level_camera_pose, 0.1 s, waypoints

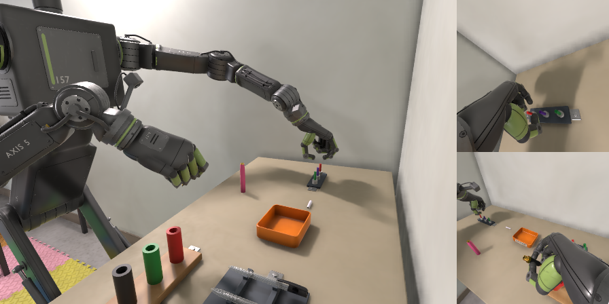R -86 183 480, 19 83 52, 94 1 -35, 0, tips 17 36 106, 19 55 108, 6 45 63, -10 43 56, -22 41 51. L 271 259 772, 0 100 0, -100 0 6, 11, tips 18 -28 106, 17 -66 108, 6 -43 74, -10 -40 66, -22 -39 60. Base. Camera 1087, -1 27 96, 100 4 0
R479546370519583552594501465000t500500500i500500500m500500500r500500500l500500500 L568565443500600500400500506011t500500500i500500500m500500500r500500500l500500500 B500500500

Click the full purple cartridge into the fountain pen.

Rt503516491i503484490m500498500l501499500 L568566443500600500400500506007t500498500i500502499m500499500l501499499
